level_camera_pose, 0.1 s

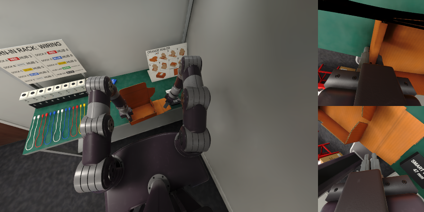R 54 778 449, -39 89 -23, 34 37 87, 7. L -255 834 368, 0 100 0, 92 0 40, 13. Base. Camera 1655, 0 86 50, 100 0 0
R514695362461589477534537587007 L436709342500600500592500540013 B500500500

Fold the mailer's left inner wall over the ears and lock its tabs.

R525698361448584483560550562004 L434709342500600500593500536004
